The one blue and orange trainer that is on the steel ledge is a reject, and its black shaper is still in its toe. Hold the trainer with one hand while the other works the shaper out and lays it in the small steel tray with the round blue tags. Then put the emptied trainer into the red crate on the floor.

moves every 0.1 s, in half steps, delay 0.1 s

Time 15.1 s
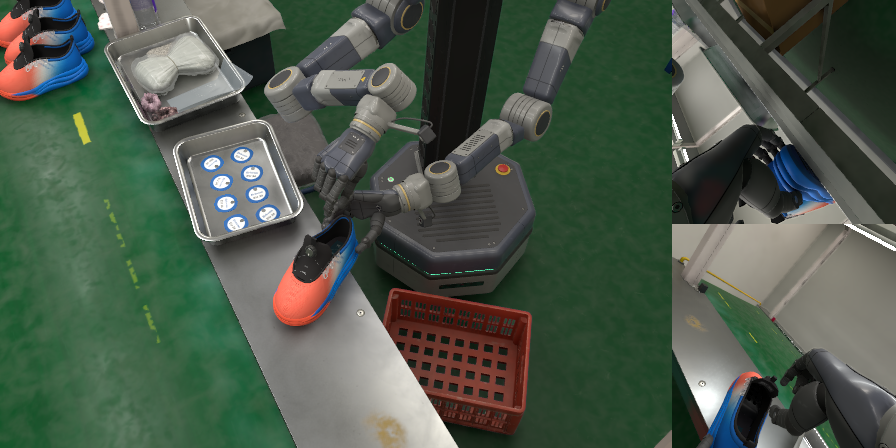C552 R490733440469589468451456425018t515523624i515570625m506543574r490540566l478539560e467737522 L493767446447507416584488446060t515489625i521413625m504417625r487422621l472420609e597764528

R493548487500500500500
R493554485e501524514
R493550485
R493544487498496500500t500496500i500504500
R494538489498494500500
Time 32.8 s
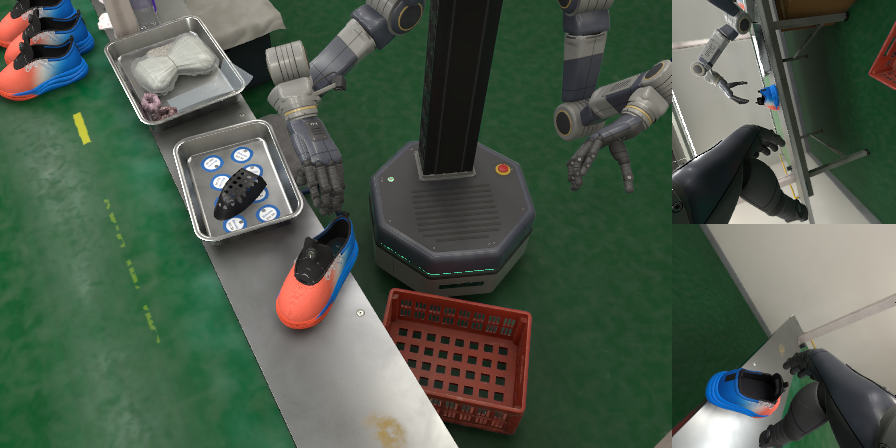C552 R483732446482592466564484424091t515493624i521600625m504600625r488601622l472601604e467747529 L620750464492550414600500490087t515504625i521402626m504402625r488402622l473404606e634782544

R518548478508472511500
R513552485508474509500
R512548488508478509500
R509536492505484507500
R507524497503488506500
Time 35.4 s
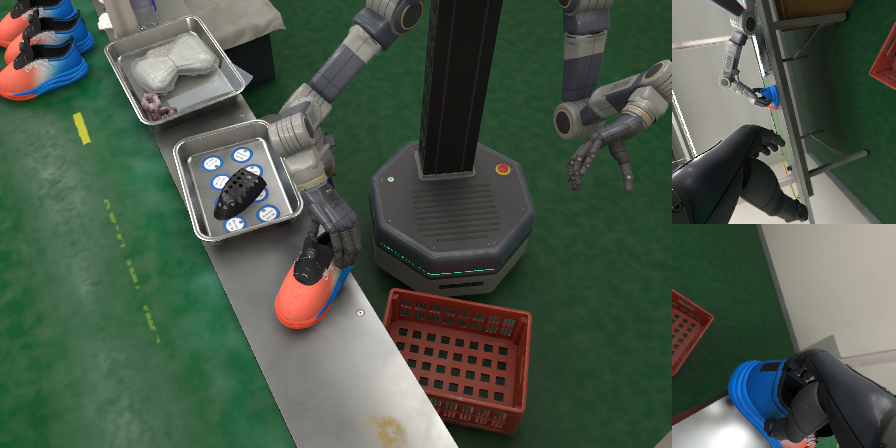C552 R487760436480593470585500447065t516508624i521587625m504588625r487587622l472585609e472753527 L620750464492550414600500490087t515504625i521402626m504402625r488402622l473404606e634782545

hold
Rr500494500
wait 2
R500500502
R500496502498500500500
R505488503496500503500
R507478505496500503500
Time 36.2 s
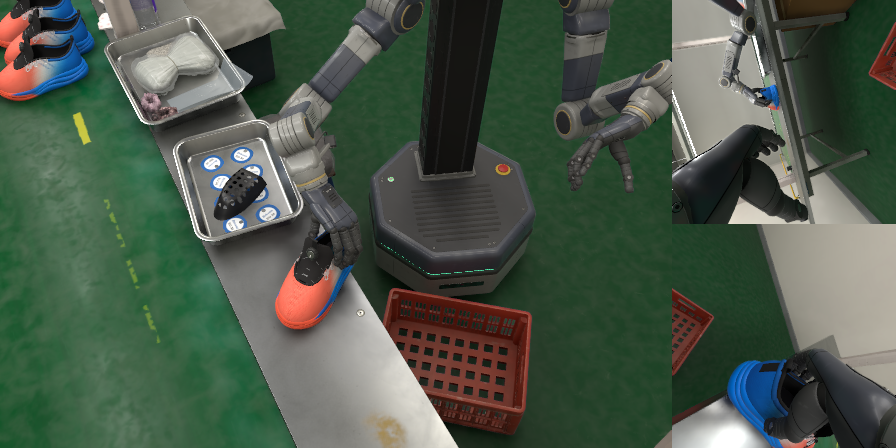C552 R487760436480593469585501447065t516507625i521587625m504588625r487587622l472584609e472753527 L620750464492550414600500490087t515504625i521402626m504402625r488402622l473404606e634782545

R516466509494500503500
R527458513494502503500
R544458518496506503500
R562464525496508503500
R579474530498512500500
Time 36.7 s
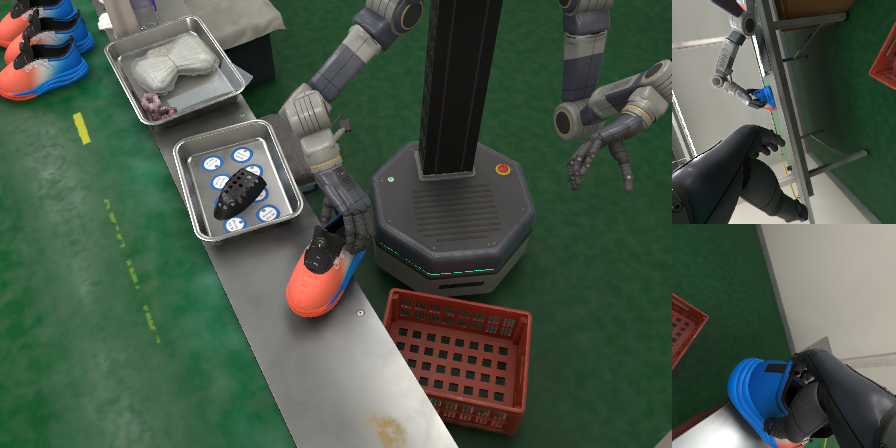C552 R495751439477591466583501444065t516508625i522587625m504588625r487586622l472583609e472752526 L620750464492550414600500490087t515504625i521402626m504402625r488402622l473404606e634782545

R592480533498514500500e514506487
R599486536500514500500e517502482
R597490536500516500500
R597496536500516500500t501546488r501494500
R597504536500516500500
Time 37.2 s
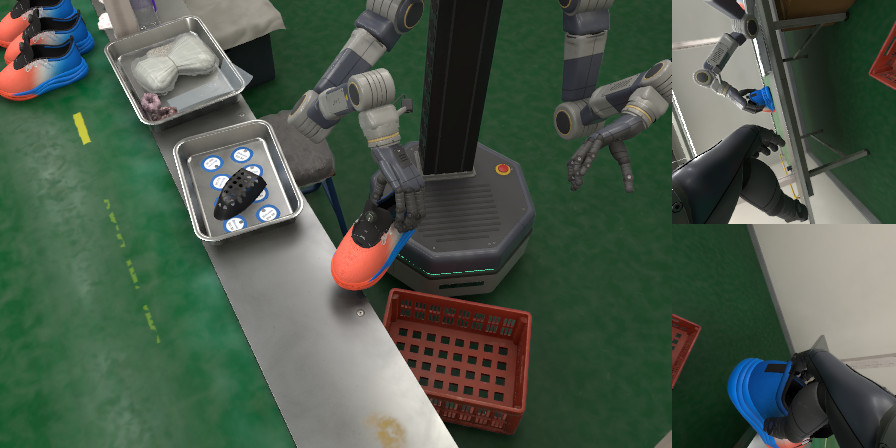C552 R520748448472591469575501433065t516508625i522587625m504588625r487586622l472583609e477753522 L620750464492550414600500490087t515504625i521402626m504402625r488402622l473404606e634782545

R592518533500518500500
R585532529500518500500
R574550523500520500500
R562568517500524502500e538528497
R555582512498526502500e536534505
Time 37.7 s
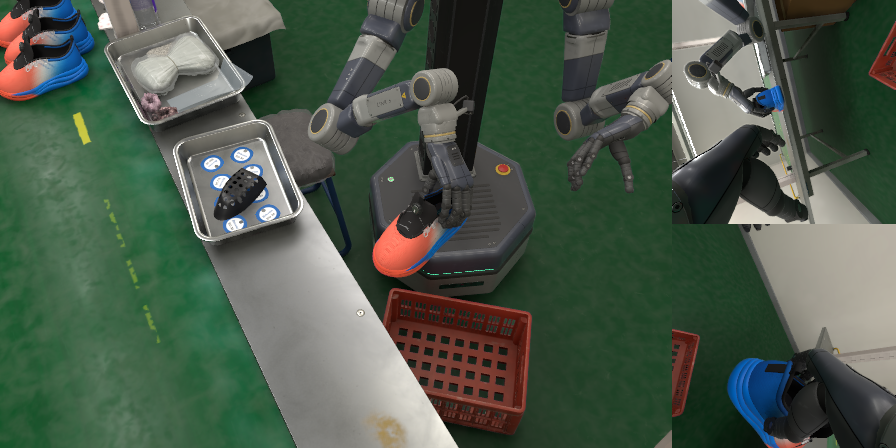C552 R542757456467591476561501421065t516508625i522587625m504588625r488586622l472583609e488757516 L620750464492550414600500490087t515504625i521402626m504402625r488402622l473404606e634782545

R548588507498526500500e537538511
R544592506500526500500e538538515
R540594507500524500500e536536520
R534596506498520500500e533534522
R527598505498518502500e527532525
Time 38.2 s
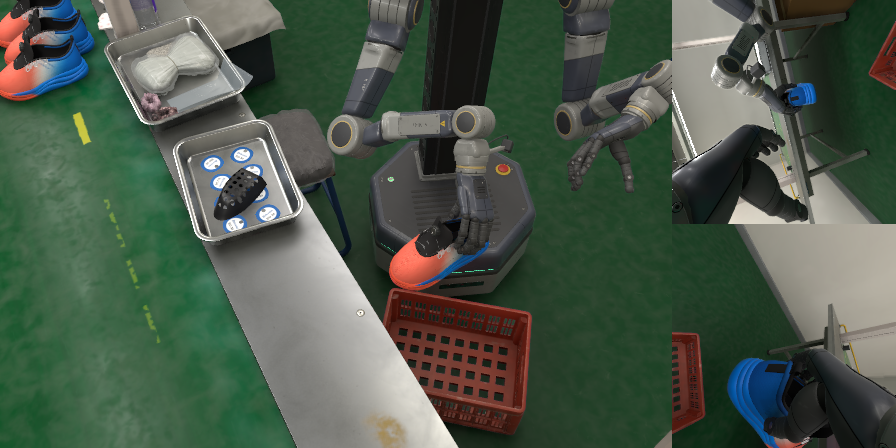C552 R555783458461591484540501408065t516508625i522587625m504588625r488586622l472583609e498767519 L620750464492550414600500490087t515504625i521402626m504402625r488402622l473404606e634782544

R523600504500516500500e525528526
R519600503500514500500e521526526
R515600503500512500500e521524523
R515600503500512500500e524518518
R517602503498512500500e527514511
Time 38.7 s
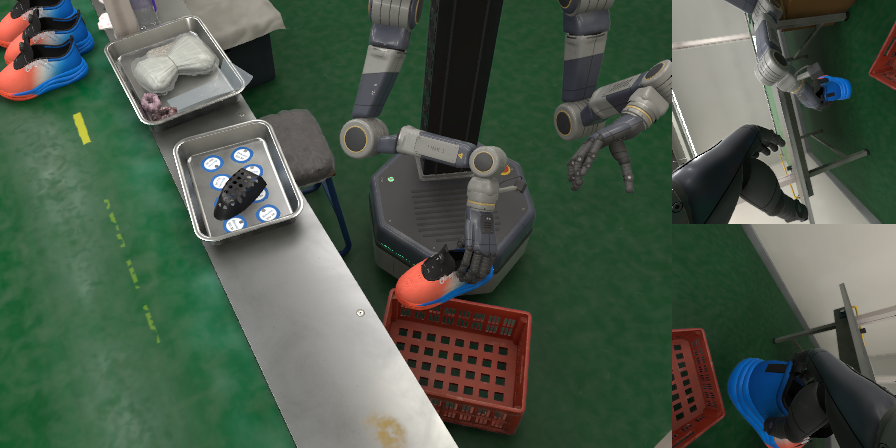C552 R560812459459591490527502404065t516508625i522587625m504588625r488586622l472583609e505775526 L620750464492550414600500490087t515504625i521402626m504402625r488402622l473404606e634782544

R517602503498512500500t500545488e529510505
R515602503500512500500
R515600501500512500500
R517600503498514500500
R517598503498514500500
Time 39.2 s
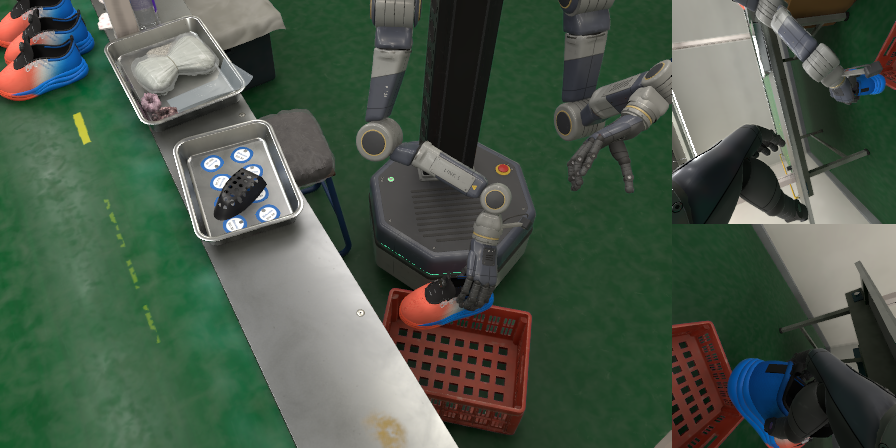C552 R565841459458591495515502401065t515508624i522587625m504588625r488586622l472583609e514778528 L620750464492550414600500490087t515504625i521402626m504402625r488402622l473404606e634782544

R515588503500510500500
R513576502500508500500
R508552500500508500500
R504530501
R500512500498502500500
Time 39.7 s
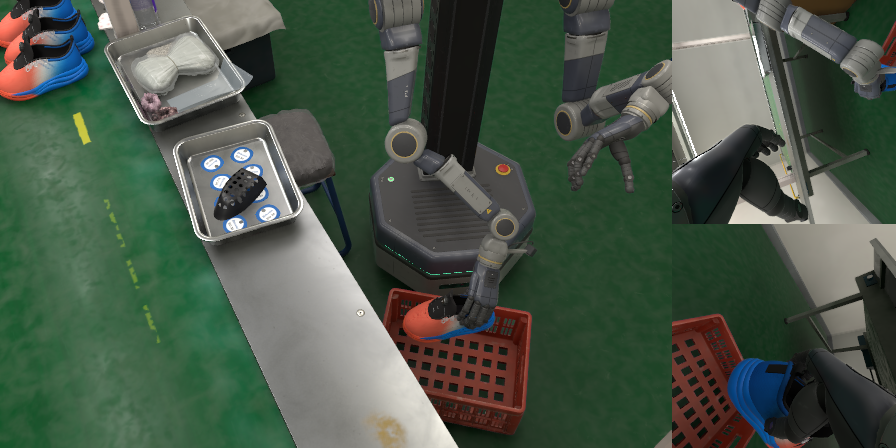C552 R568862460457590500506502400065t515508624i522587625m504588625r488586622l472583609e529776524 L620750464492550414600500490087t515504625i521402626m504402625r488402622l473404606e634782544

hold
R498498502
R498498502500500500500
hold
R500500500 L498502502
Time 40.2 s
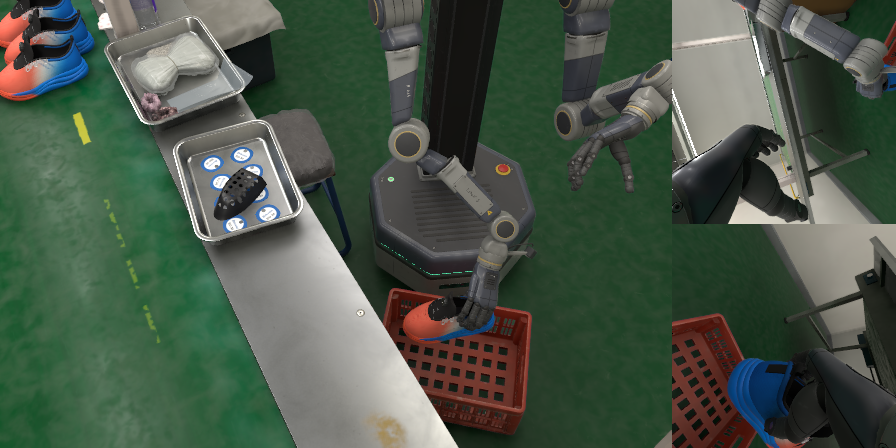C552 R568863460458591499505501400065t515508624i522587625m504588625r488586622l472583609e531776524 L620750464492550414600500490087t515504625i521402626m504402625r488402622l473404606e634782544

R500508502e503506493 L498510502e498510500
R500516502e499516494 L500518502e500520498
R498522500e500526498 L500524502e500526498
R498528500e500532498 L498530500e500532498
R500536502e502538498 L498536502e500538500
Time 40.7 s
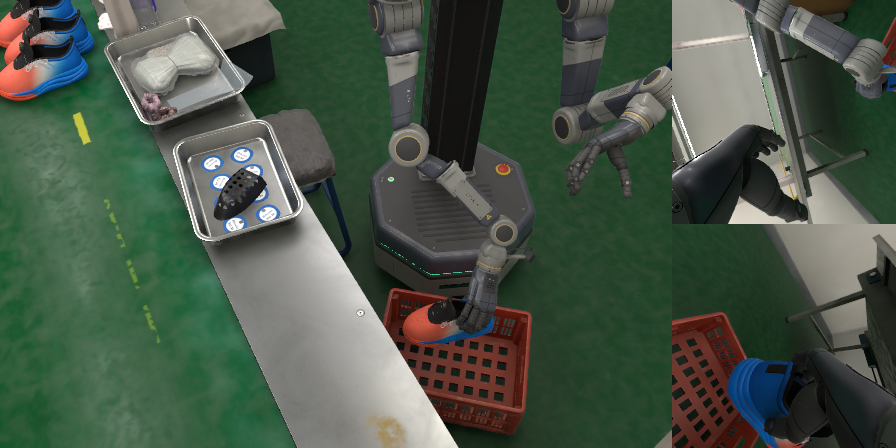C552 R568868460458591499505501400065t515508624i522587625m504588625r488586622l472583609e531779523 L620755464492550414600500490087t515504625i521402626m504402625r488402622l473404606e634786545

R500542500e506540499 L498542502e500542502
R500548500e510538500 L500548502e498544509
R500544502e508538498 L500548502e497542507
R500538502e502538500 L498540502e500540502
R500534500e502538500 L498536500e502538498
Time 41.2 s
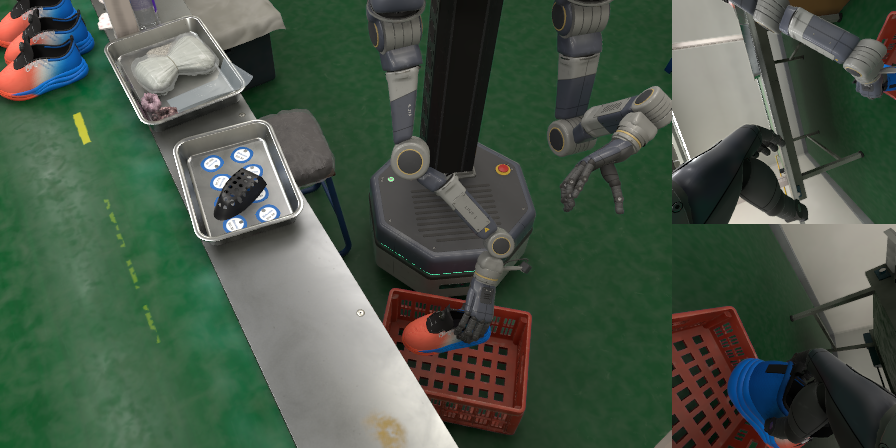C552 R568880460457591499505501400065t515508624i522587625m504588625r488586622l472583609e532790523 L620768464492550414600500490087t515504625i521402626m504402625r488402622l473404606e633797546

R500536500e502538500 L500536500e500538498
R500538500e502538500 L500538502e500540500
R500540500e502540500 L498540502e500540500
R500536502e500540498 L498538502e500540498
R498536502e500540498 L500538502e500540500
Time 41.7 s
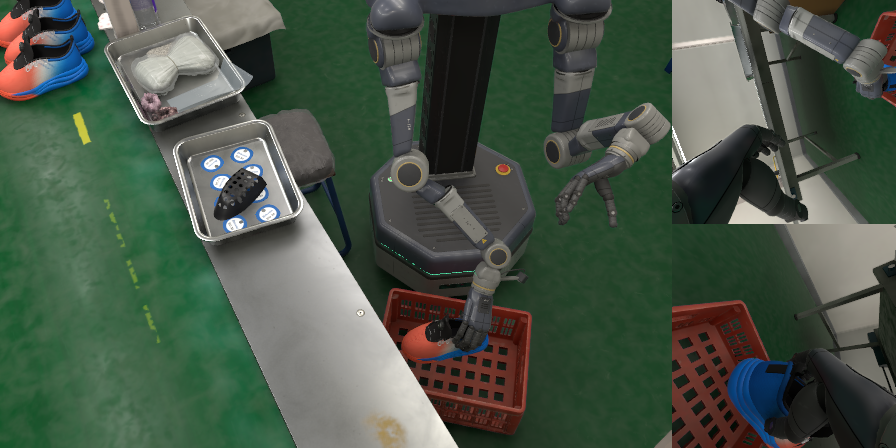C552 R568892460458591499505501400065t515508624i522587625m504588625r488586622l472583609e532801523 L620779464492550414600500490087t515504625i521402626m504402625r488402622l473404606e634809546

R498536500e502540500 L500536502e500540500
R500536500t502545488m500486498r501494499e502540500 L498536500e500540498
R500538502e504540499 L498540500e500540500
R500538500e504538499 L498540502e500540502
R500538500e502538500 L500538502e500540500
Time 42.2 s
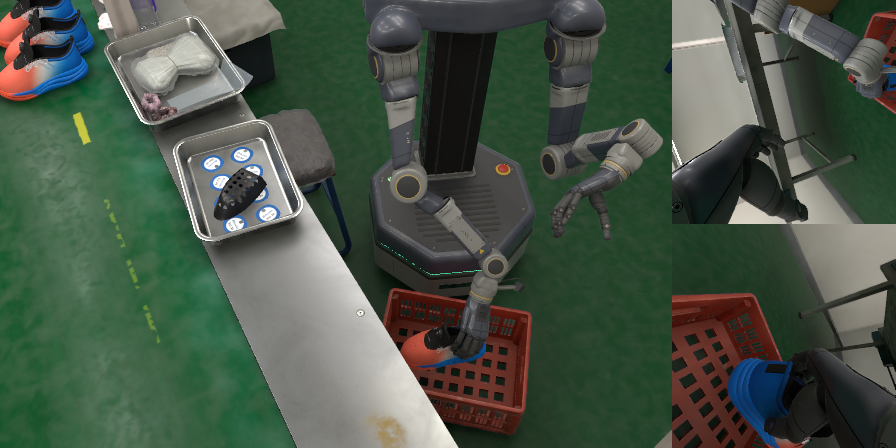C552 R568903460457590499505501400065t515508624i522587625m504588625r488586622l472583609e532812523 L620790464492550414600500490087t515504625i521402626m504402625r488402622l473404606e634820546

R500536500e500540498 L500536502e500540498
R500538502e502540500 L500540500e500540500
R500538500e502538500 L498538500e500540500
R500536500e500540500 L498536502e500540498
R498536500e500540500 L500538502e500540500
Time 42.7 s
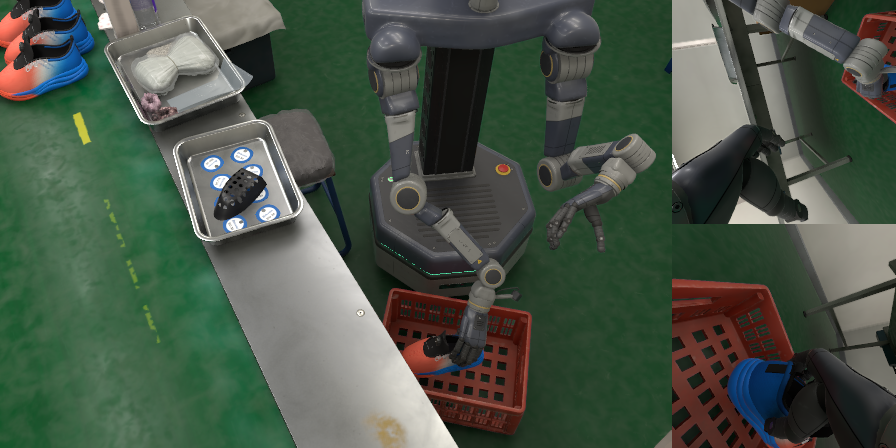C552 R568914460458591499505501400065t515508624i522587625m504588625r488586621l472583609e532823523 L620801464492550414600500490087t515504625i521402626m504402625r488402622l473404606e634831546

R498536502e500538500 L500538502e500540500
R500534502e500538498 L498536502e500538498
R500536500e502538498 L498536502e500540498
R500538500e502540500 L500538500e500540500
R500538500e502540500 L500538500e500540500
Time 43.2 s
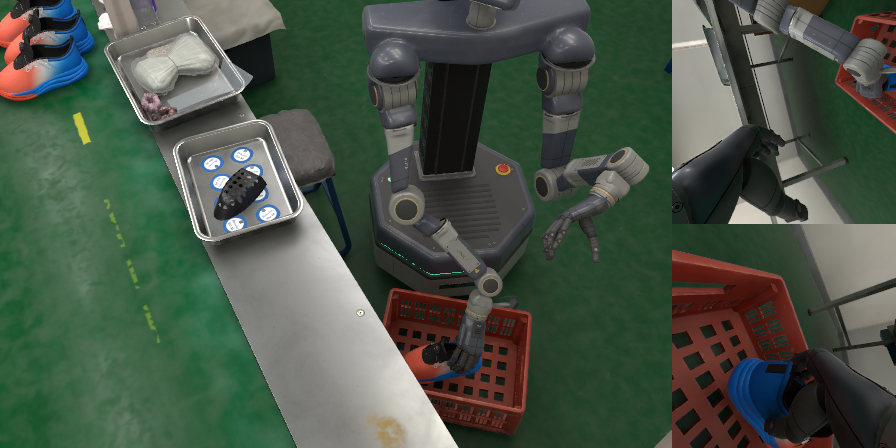C552 R568925460457590499505501400065t515508624i522587625m504588625r488586621l472583609e532834523 L620812464492550414600500490087t515504625i521402626m504402625r488402622l473404606e634842546

R500538500e502540500 L500540502e500540502
R500536500e502540500 L498538502e500540500
R500538502e502540500 L498540500e498540500
R500538502e502540500 L500538500e500540500
R500538500e502540500 L500538502e500540500
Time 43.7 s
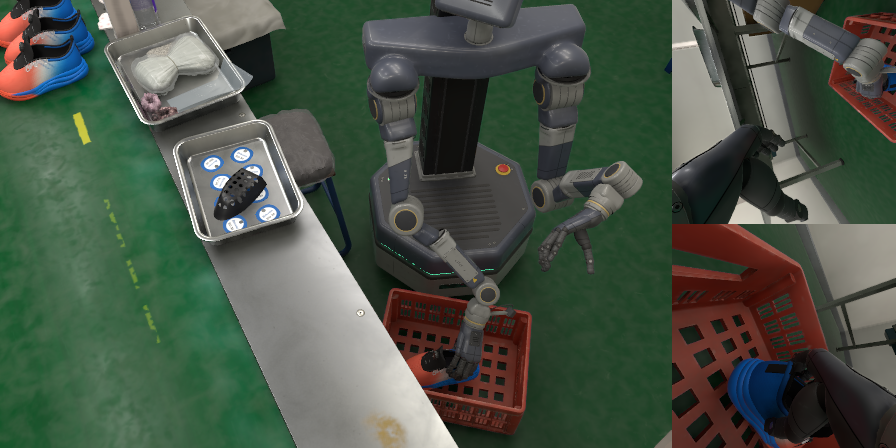C552 R568936460458591499505501400065t515508624i522587625m504588625r488586621l472583609e532845523 L620823464492550414600500490087t515504625i521402626m504402625r488402622l473404606e634853546

R500536500e500540498 L500536502e500540500
R500534500e498540498 L498536502e500540498
R500528500e494542499 L498530500e501538494
R500522500e492536500 L500524500e502532491
R500516500e498522500 L500516502e501522496
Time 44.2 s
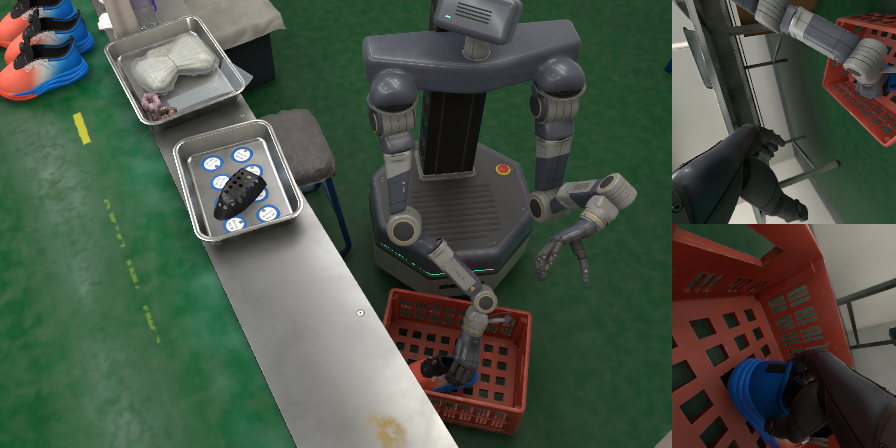C552 R568946460458591499505501400065t515508624i522587625m504588625r488586621l472583609e531857523 L620833464492550414600500490087t515504625i521402626m504402625r488402622l473404606e634864545

R498510500e502510500 L500508502e500510500
hold
hold
Rt502539492i499477498m500488499
Rt501517499i499490500m500495500r500498500
Rt500499500i500501500m500501500r500501500l500501500 L498500500
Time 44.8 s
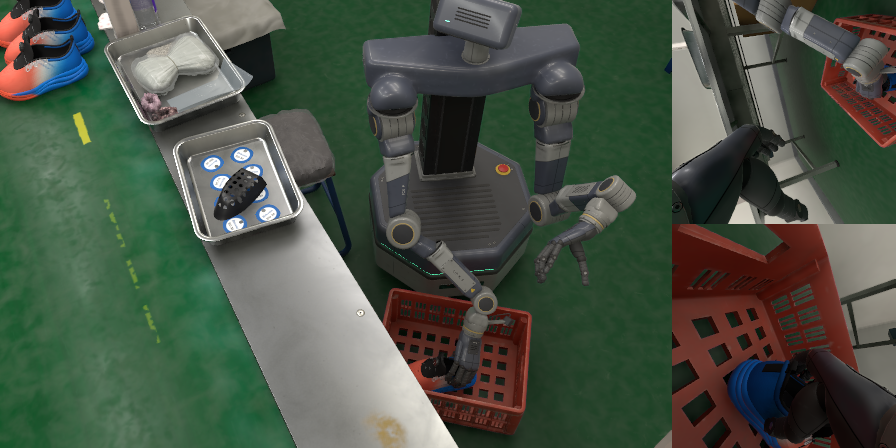C552 R568947460457590499505501400065t516507624i521587625m504588625r488586621l472583609e531860523 L620835464492550414600500490087t515504625i521402626m504402625r488402622l473404606e634867544

Rt499498500i500502500m500502500r500502500l500502500
Rt499498500i501503500m500503500r500504500l500503500
Rt500498500i501504500m500504500r500504500l500504500
Rt500489499i500509500m500510500r500509500l500508499
Rt500488499i499509500m500512500r500511500l500510497
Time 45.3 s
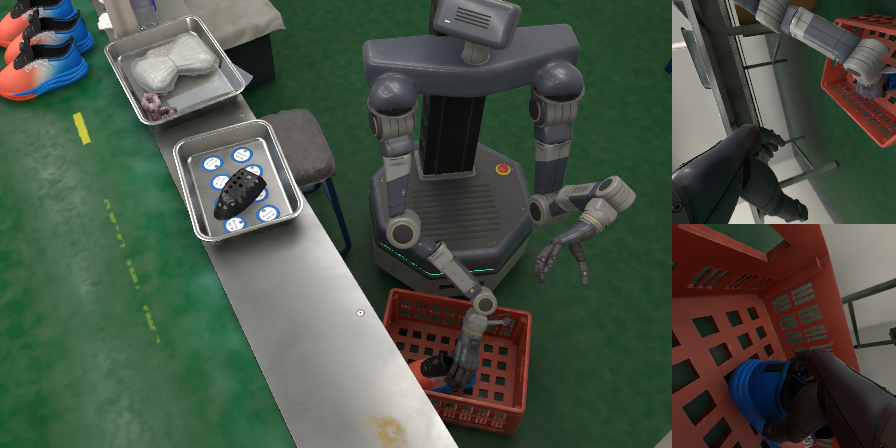C552 R568947460457590499505501400074t516503624i522592625m504592625r488591621l472588609e531860523 L620835464492550414600500490087t515504625i521402626m504402625r488402622l473404606e634867544

Rt499493500m500507500r500507500
Ri500501500m501500500l500506497
Rt500502501i500499500m500497500
Rm500498500l500502499
Rt500501500l500500501
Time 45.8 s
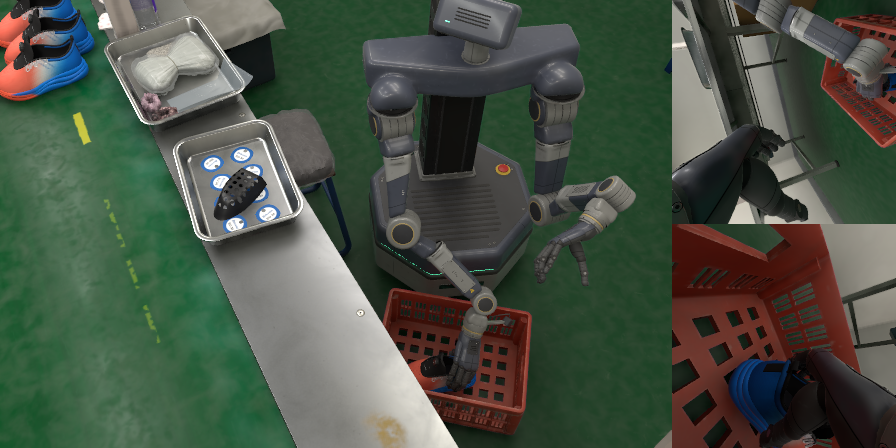C552 R568947460457590499505501400090t515494625i521599625m504599625r488600621l472599605e531860523 L620835464492550414600500490087t515504625i521402626m504402625r488402622l473404606e634867544

hold
Rl500499500
hold
hold
R500496500
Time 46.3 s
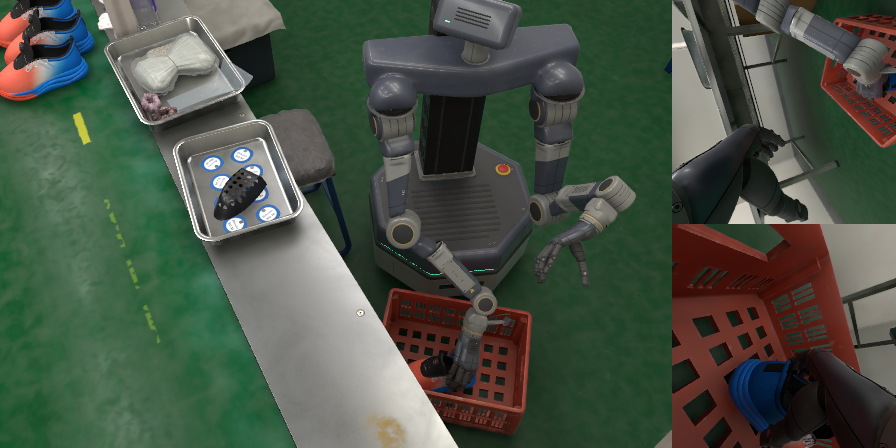C552 R568947460457590499505501400089t515494624i521599625m504599625r488600621l473596607e531860523 L620835464492550414600500490087t515504625i521402626m504402625r488402622l473404606e634867544

R500494500
R500484502
R502474502l499504498
R504460499
R504446499
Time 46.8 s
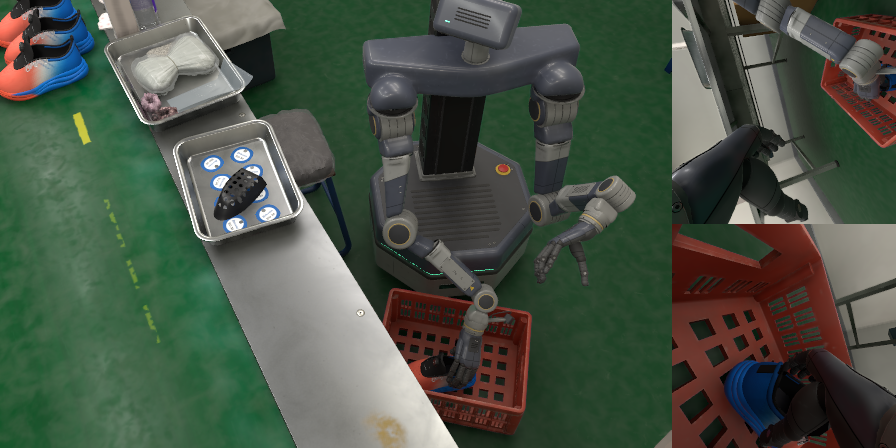C552 R568943460457590499505501400089t515495624i521599625m504599625r488600621l473596607e529860523 L620835464492550414600500490087t515504625i521402626m504402625r488402622l473404606e634867544

R504430499
R506416499
R508408498
R506406499e483490485
R506406499e488486480
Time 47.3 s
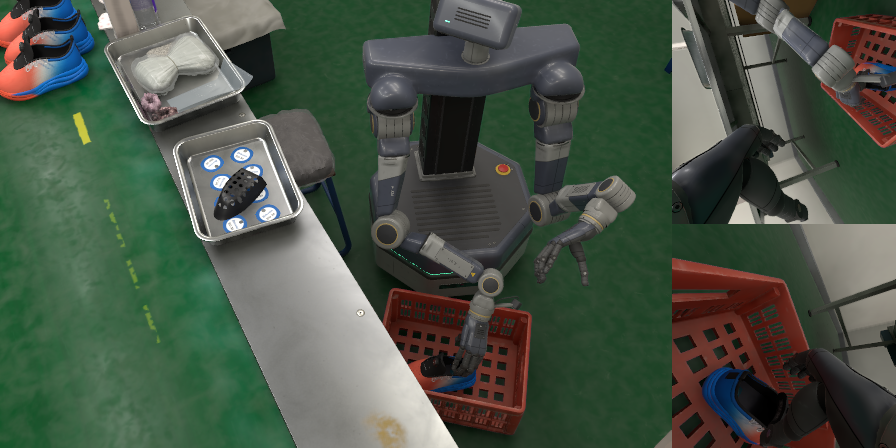C552 R570922460458591499505501400089t515495624i521599625m504599625r488600621l473596606e522860524 L620835464492550414600500490087t515504625i521402626m504402625r488402622l473404606e634867544

R506410499e494486481
R506430499e499488484
R504454499e502490487
R502476500
R500492502
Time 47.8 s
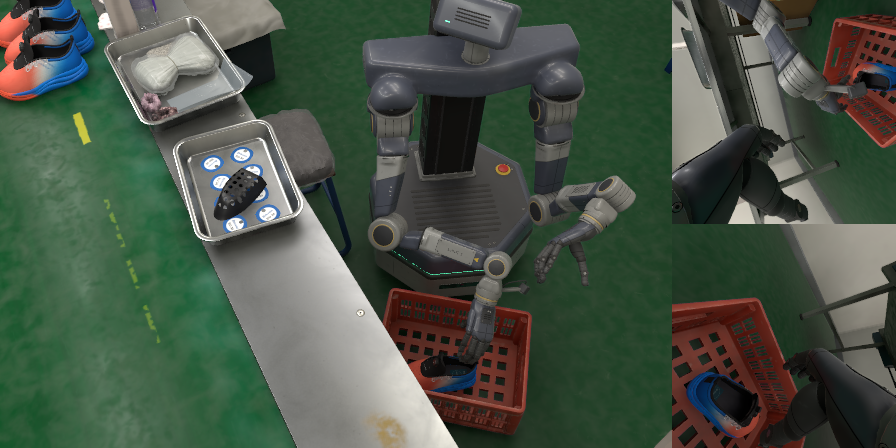C552 R572903459457591499505501400089t515495624i521599625m504599625r488600621l473596606e520857519 L620835464492550414600500490087t515504625i521402626m504402625r488402622l473404606e634867544

hold
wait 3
R498500498
hold
hold
hold
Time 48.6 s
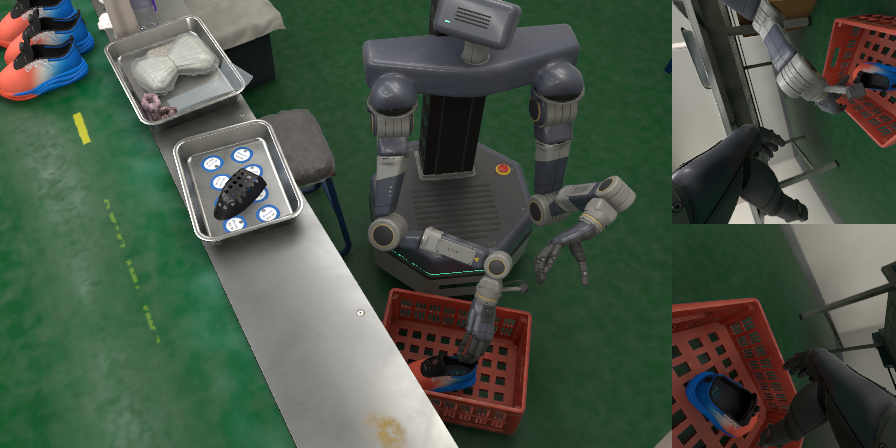C552 R571903459457590499505501400089t515495624i521599625m504599625r488600621l473596606e520857519 L620835464492550414600500490087t515504625i521402626m504402625r488402622l473404606e634867544

hold
hold
hold
hold
hold
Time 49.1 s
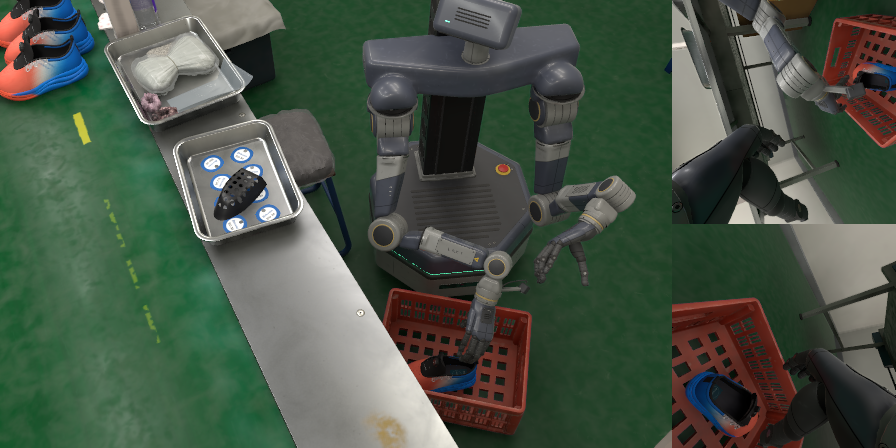C552 R571903459457590499505501400089t515495624i521599625m504599625r488600621l473596606e520857519 L620835464492550414600500490087t515504625i521402626m504402625r488402622l473404606e634867544

hold
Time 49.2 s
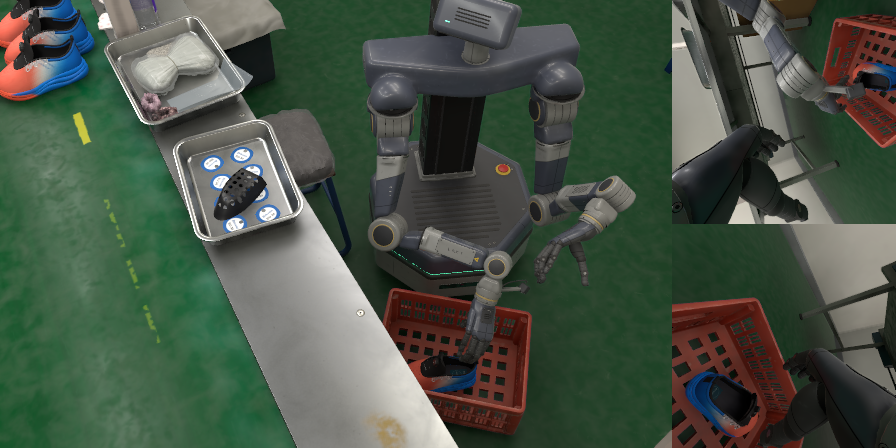C552 R571903459457590499505501400089t515495624i521599625m504599625r488600621l473596606e520857519 L620835464492550414600500490087t515504625i521402626m504402625r488402622l473404606e634867544

hold
hold
hold
hold
hold
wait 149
done
